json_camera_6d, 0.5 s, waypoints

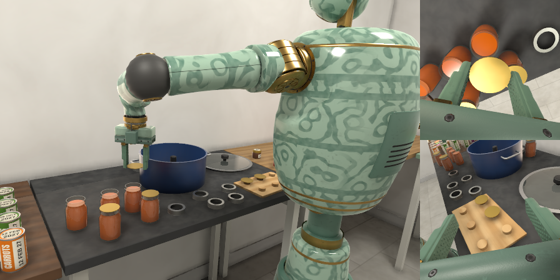R 388 -12 1307, -94 29 -18, -26 -26 93, 90. L -228 75 927, -6 97 25, 99 8 -7, 50. Base. Camera 479, 6 -97 -25
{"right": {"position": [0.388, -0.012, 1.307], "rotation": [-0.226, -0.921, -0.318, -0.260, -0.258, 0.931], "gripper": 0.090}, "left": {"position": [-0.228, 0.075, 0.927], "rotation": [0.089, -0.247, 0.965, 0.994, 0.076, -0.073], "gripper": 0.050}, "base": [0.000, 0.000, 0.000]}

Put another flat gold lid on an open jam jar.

{"right": {"position": [0.388, -0.012, 1.307], "rotation": [-0.226, -0.921, -0.318, -0.260, -0.258, 0.931], "gripper": 0.090}, "left": {"position": [-0.362, 0.091, 0.835], "rotation": [0.118, -0.240, 0.963, 0.991, 0.084, -0.101], "gripper": 0.040}, "base": [0.000, 0.000, 0.000]}
